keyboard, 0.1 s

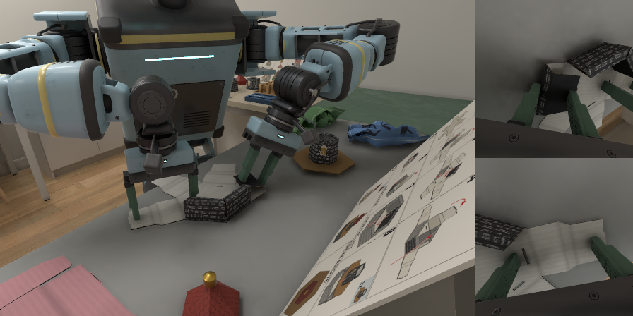R -143 322 456, -2 100 -1, -92 -2 -40, 99. L 30 304 531, -42 89 -19, -82 -46 -34, 38. Base. Camera 337, -1 44 90, 100 1 0

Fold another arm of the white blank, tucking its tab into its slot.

L> a5 r3 s1 i1 l3 x8
